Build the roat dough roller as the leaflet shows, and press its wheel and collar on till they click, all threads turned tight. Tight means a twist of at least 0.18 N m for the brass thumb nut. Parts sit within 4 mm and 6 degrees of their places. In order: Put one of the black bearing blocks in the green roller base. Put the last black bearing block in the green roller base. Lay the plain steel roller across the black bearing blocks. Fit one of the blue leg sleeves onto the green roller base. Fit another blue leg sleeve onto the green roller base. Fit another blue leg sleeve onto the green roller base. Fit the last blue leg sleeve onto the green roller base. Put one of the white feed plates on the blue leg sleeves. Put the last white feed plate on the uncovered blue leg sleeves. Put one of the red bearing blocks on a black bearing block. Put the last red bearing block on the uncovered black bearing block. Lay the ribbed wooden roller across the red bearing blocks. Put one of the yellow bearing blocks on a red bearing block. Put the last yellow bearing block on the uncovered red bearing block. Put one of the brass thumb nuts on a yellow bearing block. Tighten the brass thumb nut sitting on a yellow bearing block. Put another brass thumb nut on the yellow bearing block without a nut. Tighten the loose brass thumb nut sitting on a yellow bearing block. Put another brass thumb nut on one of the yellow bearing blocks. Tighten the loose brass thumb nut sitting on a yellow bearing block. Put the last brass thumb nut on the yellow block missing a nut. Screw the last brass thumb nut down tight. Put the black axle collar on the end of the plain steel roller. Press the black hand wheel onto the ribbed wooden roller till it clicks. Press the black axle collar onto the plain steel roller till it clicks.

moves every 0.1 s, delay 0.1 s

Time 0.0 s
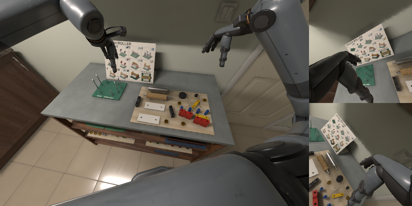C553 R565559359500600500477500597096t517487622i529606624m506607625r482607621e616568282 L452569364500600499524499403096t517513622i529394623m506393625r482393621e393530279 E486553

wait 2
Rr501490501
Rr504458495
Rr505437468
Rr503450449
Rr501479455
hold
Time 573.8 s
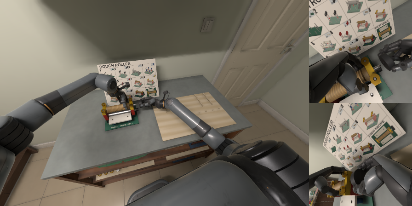C547 R478632371404507472478542588045t517517624i526578625m506578625r486543557e578614286 L452630365525593472524466409055t516489623i527417624m506417625r484417621e403563279 E478547

hold
Lt500494500i499506500m500506500r500506500
Lt500488500i499511500m500512500r501511500
Lt500488500i499512500m500512500r501512500
Lt500490500i499512500m500512500r501512500
Lt501492498i500504499m500503498r500502499
Lt503469491i499514496m500508496r500505498
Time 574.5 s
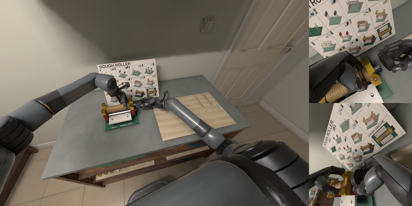C547 R478632371404507472478542588045t517517624i526578625m506578625r486543557e578614286 L452630366525593472524466409039t516482624i526427625m506427626r485427622e403563279 E478547

Lt506450478i498524491m500513494r501508498
Lt507448474i498528489m500516494r501508498
Lt508447473i497531488m500520493
Lr501509498
hold
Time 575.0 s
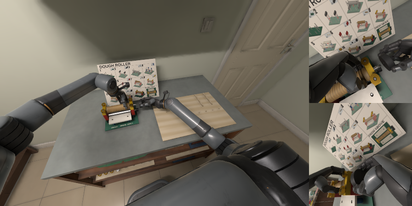C547 R478632371404507472478542588045t517517624i526578625m506578625r486543557e578614286 L452630365525593472524466409035t516479623i526428624m506426625r485426621e403563279 E478547

hold
hold
L500500499
L500501499
hold
hold
L500503499
L500504499
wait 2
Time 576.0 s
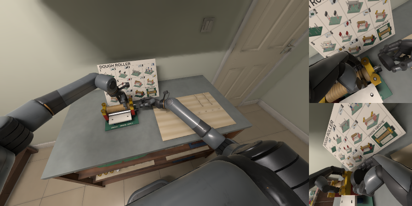C547 R478632372404507472478542588045t517517624i526578625m506578625r486543557e578614286 L452630366525593472524466409035t516479623i526428624m506426625r485426621e403563279 E478547

R500499500499502500500
R499498499499503501500
R496499498500502501500
R492499497
R492500498
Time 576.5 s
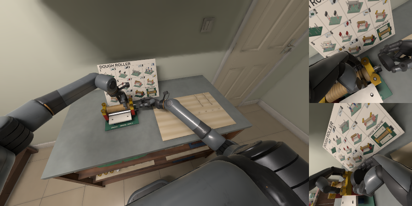C547 R477631371403506475480543588045t517517624i526578625m506578625r486543557e578615285 L452630366525593472524466409035t516479623i526428624m506426625r485426621e403563279 E478547

R493500499
R493500499
R493500498
R495500499
hold
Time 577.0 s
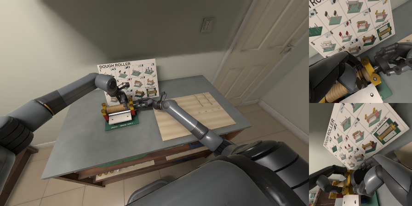C547 R473631370403506475480543588045t517517624i526578625m506578625r486543557e576616285 L452630366525593472524466409035t516479623i526428624m506426625r485426621e403563279 E478547

R500500500
hold
Rt506541485i498476494m500477492
R497500500t506544484i498474494m500476492
R493500499t506544483i498474493
R492500498
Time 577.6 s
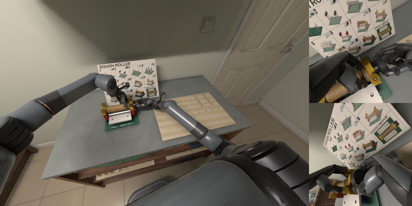C547 R473631370403506475480543588044t517517623i526578625m506578625r486543557e575616285 L452630366525593472524466409035t516479623i526428624m506426625r485426621e403563279 E478547

R491500497e498500502 L501504499
R489500497t505542485i498475494 L504504500
R487499496 L507504500
R486499495t505542486i498476494m500478493 L510504501
R484500495t504541486i498477495 L513504502
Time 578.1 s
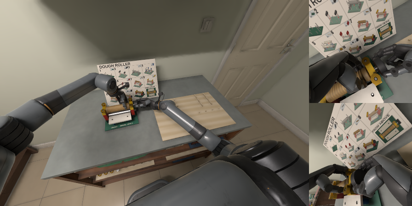C547 R470632370403506476481542588044t517517623i526577625m506577624r486543557e574616286 L451630366525593472525466409035t515479623i526428624m506427625r485426621e403563280 E478547

R483500495 L514504502
R482500494 L514504501
R482499494 L513504501
R483499494
R487500495 L509504500
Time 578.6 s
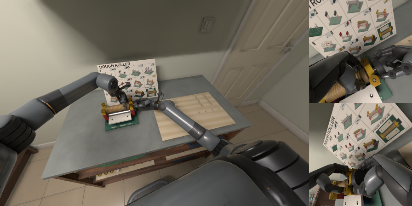C547 R469632370403506476481542589044t516516623i526577625m506576624r486543557e573616286 L452630366524593472526466410035t510480623i526429624m506427625r485426621e404563280 E478547

R490500496 L505504499
R493500497 L501504498
R497499498 L499504497
R499499499 L498504497
R500500499
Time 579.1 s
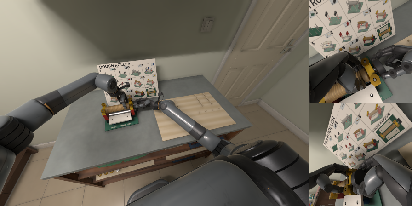C547 R470631369403506476480543588044t516516623i526577625m506577624r486543557e574616285 L452630366525593472524466409035t511480623i526429624m506427625r485427621e403563279 E478547

Lt511447473
R500500499 L499504498
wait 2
R502500500
R504500501
hold
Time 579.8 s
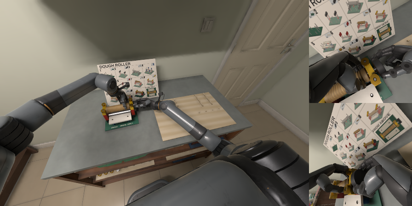C547 R471631369403506476480543588044t516516623i526577625m506577624r486543557e575616285 L453630366526593472523466409035t511480623i526429624m506427625r485427621e403563279 E478547

R504500501
hold
Rt504541487i498478495
R503500501t503531492i499483497m500483495
R501500500t501511499i500494500m500494499
R499500500t500499500i500501500m500501500 Lt510447474
Rt500499500i500501500m500501500
Rt500499500i500502500m500502500
Rt500499500i500502500m500502500
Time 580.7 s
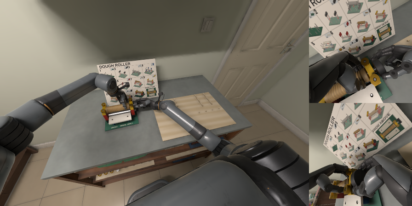C547 R470631369403506476480543588049t516513623i526579625m506579625r486543557e575616285 L452630366526593472524466409035t511480623i526429624m506427625r485427621e403563279 E478547

R499500500t500494500i500505500m500505500r500499502
Rt500492500i501508500m500508500r500499505
Rt500495500i501505500m500505500r500498506 L498504498
Rt501499500i500501500r500498506
Rr500499505
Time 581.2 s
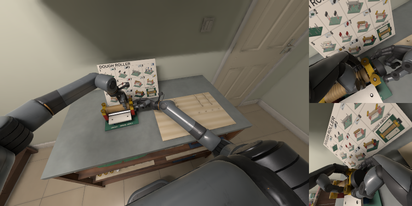C547 R470632369403505475480543588064t516506623i527587625m506586625r487541562e574616285 L452630366526593472524466409035t511480623i526429624m506427625r485427621e403563279 E478547

Rm500499500
Rt500501500r500500502
hold
hold
R505500501
R511500503
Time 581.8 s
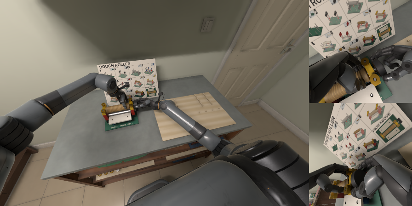C547 R470631369403505475480543588062t517508623i527586625m506585625r487540567e574616286 L452630366526593472524466409035t511480623i526429624m506427625r485427621e403563279 E478547

R513500504
R512500503
R508500502 L498504498
L499504498
R500500500
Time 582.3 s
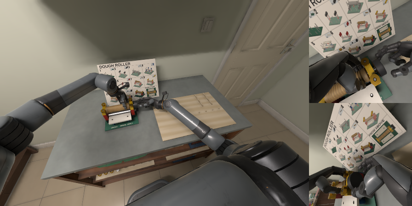C547 R476631371403505475480542588062t517508623i527586625m506585625r487540567e577615285 L452630366526593472524466409035t511480623i526429624m506427625r485427621e403563279 E478547

Lt509447474
R500501500500499499500t500503500i500499500m500497500
R501506500503498498500t500509500i499493500m500491500
R503513501506497496500t500512500i499490500m500488500
R505522502511496493500t500512500i499489500m500488500
R506528503514494491500t500510500i499488500m500487500
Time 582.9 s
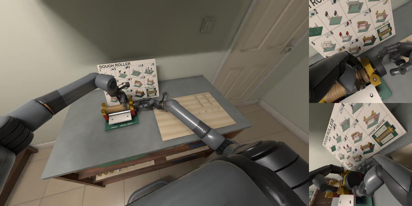C547 R477634371404510473479539589047t517515623i526579625m506577625r487540567e578614286 L452630366526593472524466409035t510480623i526429624m506427625r485427621e403563279 E478547

R503523502511495492500t500509500i499486499m500487499
R499514500507497495500t500509500i499487499m500494499
R498506499t500510500i499494500m500495500
Rt500503500i500496500m500497500
R499500500t500504500m500497500
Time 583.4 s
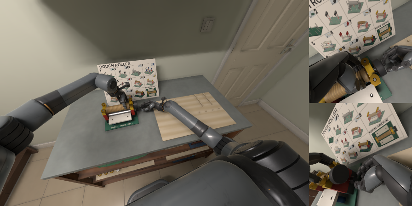C547 R478645371408525469476526593015t517530624i525561625m506562624r487540567e576614288 L452630366526593472524466409035t510480623i526429624m506427625r485427621e403563279 E478547

Rt500504499i500497499m500498499
Rt501515495i499492497m500494497r500500498
Rt500502499i500499500m500499500r500500501
Rt501508497i500497499m500496499r500500499
Rt502514494i499494497m500493497r500500497
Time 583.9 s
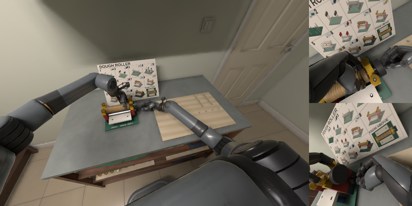C547 R478645371408525469476527593000t517541621i524555623m506556623r487540566e576614288 L452630366526593472524466409035t510480623i526429624m506427625r485427621e403563279 E478547

Rt499494502i500503501m500503501r500500501
Rr500500502
hold
hold
hold
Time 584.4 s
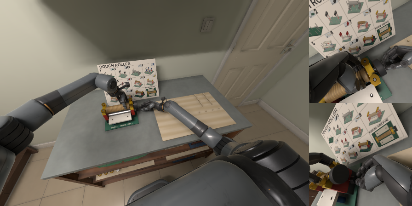C547 R478645371408525469476527593007t516536623i525558624m506559624r487540567e576614288 L452630366526593472524466409035t510480623i526429624m506427625r485427621e403563279 E478547

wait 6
R499500499
hold
hold
hold
R494500499
R488500497
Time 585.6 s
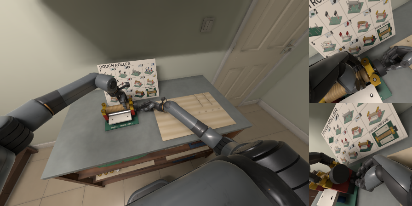C547 R478645371408525469476527593008t516534623i525559624m506559624r487540567e576614287 L452630366526593472524466409035t510480623i526429624m506427625r485427621e403563279 E478547

R488500497 L499504498
R491500497 L500504498
R492500498 L503504499
R491500497 L506504500
R489500496500499500500 L509504500
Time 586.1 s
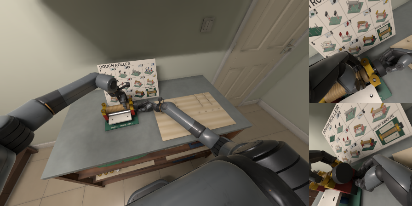C547 R473645370408525470476526593008t516534623i525559624m506559624r487540567e574615288 L453630366525593472525466409035t510480623i526429624m506427625r485426621e403563279 E478547

R487500495t501504499i500499500m500499500 L508504500
R485500494t501506498i500498499m500499500r500500498 L508504500
R484500493r500500497 L509504500t514447473
R484500493i500499500
Rr500500498
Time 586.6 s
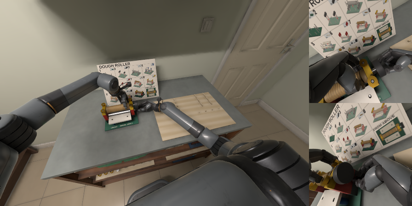C547 R472645371408526470477526594007t516534623i524557623m506558622r487540564e573615288 L453630366524593472526466410035t509480622i526429624m506427625r485426621e404563281 E478547

R488500494 L506504499
R492500495 L502504498
R496500497t502506499 L499504497
R500500498 L495504497
R503501499t501505499m500499500 L495504497
R505501500t501502500 L495504497
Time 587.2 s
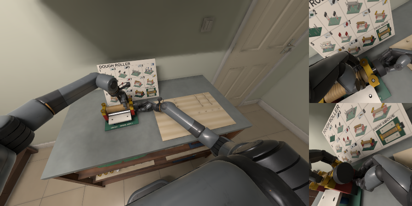C547 R473645370408525469476526593004t517538622i525558624m506558623r487540563e574615288 L453630366526593472524466409035t511480623i526429624m506427625r485427621e403563279 E478547

R504501500t500501500
R503500500t500495502i500501501m500502502r500500504 L498504498
Ri500502501
hold
Rt500496501i500503500m500502500
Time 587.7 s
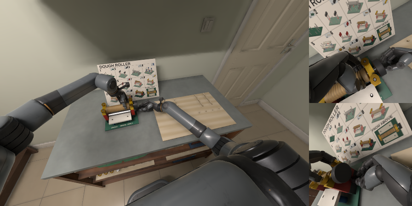C547 R475645370408525469475526593006t517536623i525559625m506559625r487540566e575615288 L452630366526593472524466409035t511480623i526429624m506427625r485427621e403563279 E478547

Rt500491500i501508500m500508500 Lt511447474
Rt500489500i501511500m500511500
Ri501508500
hold
hold
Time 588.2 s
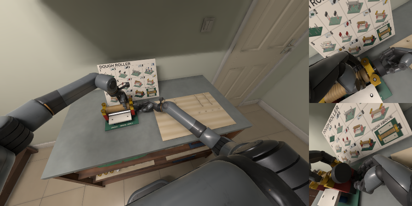C547 R475645370408525469475526593027t517525624i526569625m506569625r487540567e575615288 L452630366526593472524466409035t511480623i526429624m506427625r485427621e403563279 E478547

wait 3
R499501500
R498502499
Lt510447474
R498501499
R496500499
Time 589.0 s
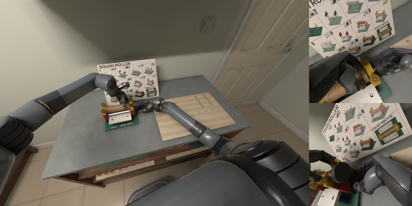C547 R475645370408525469475526593030t517524624i526570625m506570625r487540567e575615288 L452630366526593472524466409035t511480623i526429624m506427625r485427621e403563279 E478547

R493500498
R491500498
R490500498
R493500498
hold
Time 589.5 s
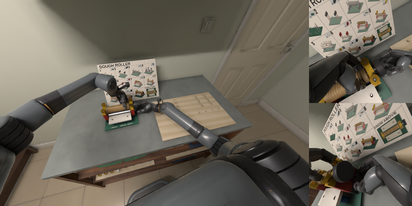C547 R471645369408525469475527593030t517524624i526570625m506570625r487540567e573616288 L452630366526593472524466409035t510480623i526429624m506427625r485427621e403563279 E478547

hold
hold
Rt500507500i499494500m500494500
R500500500i499489500m500489500
Ri499494500m500494500
R500500500t500505500i500500499m500494499 Lt509447474
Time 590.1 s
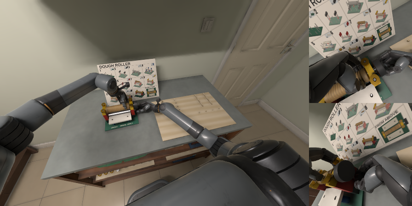C547 R471645369408525469476526593019t517529624i525565626m506563625r487540567e573616288 L452630366526593472524466409035t510480623i526429624m506427625r485427621e403563279 E478547

Rt500505498i500494498m500497498r500500499
Rt501513496i499489497m500493497r500500497
Rt501516495i499487497m500491496
Rt502517494i499487496m500490496r500500497
Rt502520493i499486496r500500497
Rt503522492i499485495m500489495r500500497
Rr500500497
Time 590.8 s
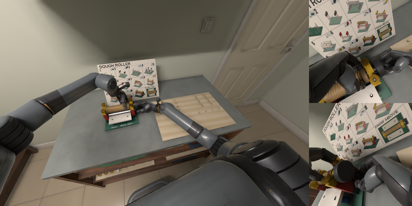C547 R471645369408525469476527593015t517531623i525564625m506561625r487540563e573616288 L453630366526593472524466409035t510480623i526429624m506427625r485427621e403563279 E478547

Rr500500497
Rm500490495
R502500500r500501498
R505500501
R506500502
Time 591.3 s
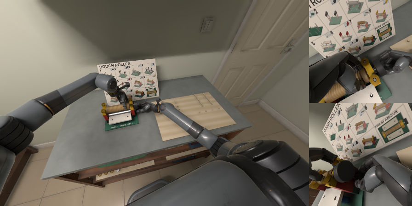C547 R471645369408525469476526593014t517532623i525564625m506561624r487541559e573616288 L453630366526593472524466409035t510480623i526429624m506427625r485427621e403563279 E478547

Rr500501498
hold
hold
R500500500t501511497i499493498m500495498
R498500499t499500500i500499500m500499500r500500501
R497500499t500499500i500501500m500501500
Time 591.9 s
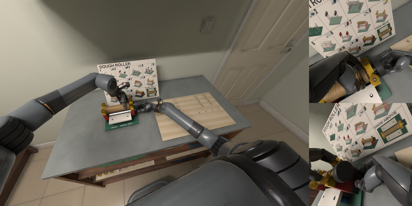C547 R472646369408525469476526593015t517531623i525564625m506561624r486542556e573616288 L453630366526593472524466409035t510480623i526429624m506427625r485427621e403563279 E478547

Rt500499500i500502500m500502500
Rt500498500i500502500
Rt500497500i500502500m500503500
Rt500494500i500505500m500506500r500499504
Ri500504500m500506500r500499505
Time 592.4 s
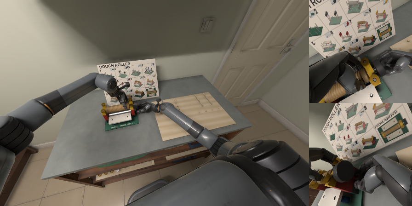C547 R471646369408525469475527593021t517528624i525567625m506564625r487542557e573616288 L452630366526593472525466409035t510480623i526429624m506427625r485427621e403563279 E478547

Rt500497500i500502500r500499505
Ri500500499r500499505
Rr500499504
R499500500 Lt508448474
R500500500t500498500i500502500m500503500 Lt505458485i498523493m500514496r501507499
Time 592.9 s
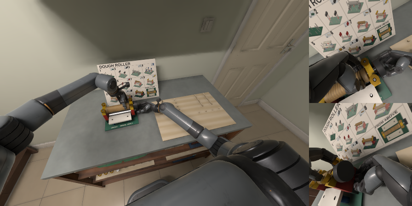C547 R471646369408525469475527593030t517523624i526570624m506570625r487540565e573616288 L452630366526593472525466409035t510480623i526429624m506427625r485427621e403563279 E478547

R506500502t500492500i501508500m500508500r500500501 L499502498t501485497i499508498m500505499r500502500
R515499504t500490500i501509500m500509500 L499499499500501500500t500501500i500499500m500499500r500499500
R527494506 L500499499t500501500i500499500r500499500
R534485505e523490498 L501498499t500501500i500499500m500499500r500498500
R528468499t500499500 Lt500501500i500498500m500498500r500498500
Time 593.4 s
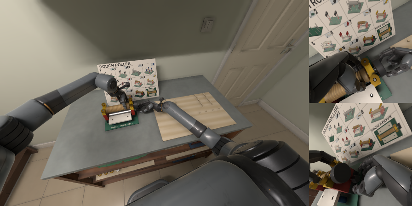C547 R478644371408525469476527593048t517515624i526579624m506579625r487540567e576614287 L453630366526593472524466409040t510482623i526427624m506425625r485425622e403563279 E478547

R518453492 L500497499t501505499i500495500m500495499r500495500
R511449489 L498493498t504509500i501488500m500489499r499490499
R509452490 L496488498t505510501i501486501m500488500r499489499
R506463492 L494480498t505506501i501492500m500494500r499494500
R504477495500499500500 L491472496i500499500m500499500r500499500
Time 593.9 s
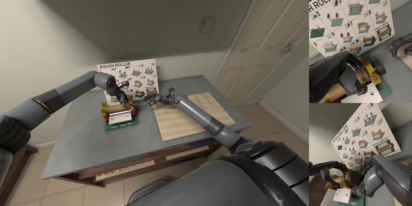C547 R488622368408526469476526593050t517513624i527580624m506580625r487540567e590608285 L452627365526593472524466409060t513491623i527415625m506414625r484415621e402562279 E478547

R502489498 L489467490t502500500i500502500m500502500
L486465485
L486465482
L487469482
L491477487
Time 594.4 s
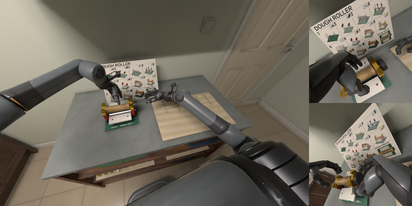C547 R489616366409526469475526593050t517513624i527580624m506580625r487540567e592606285 L446609359526593473524467409062t516493623i527414625m506414625r484413621e394553273 E478547

L495485492
L498493497
hold
hold
hold
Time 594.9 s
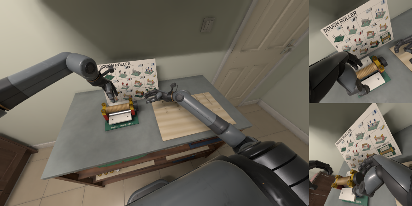C547 R489616366409526469475526593050t517513624i527580624m506580625r487540567e592606285 L443602355526593472524466409062t516493623i527414625m506414625r484414621e391550269 E478547

hold
hold
hold
hold
hold
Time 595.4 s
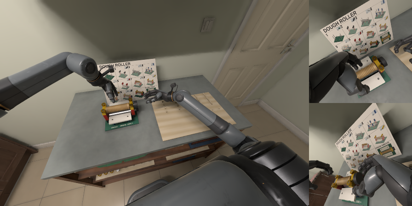C547 R489616366409526469475526593050t517513624i527580624m506580625r487540567e592606285 L443602355526593472524466409062t516493623i527414625m506414625r484414621e391550269 E478547

hold
hold
hold
hold
hold
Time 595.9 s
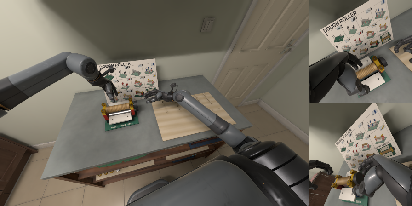C547 R489616366409526469475526593050t517513624i527580624m506580625r487540567e592606285 L443602355526593472524466409062t516493623i527414625m506414625r484414621e391550269 E478547

done
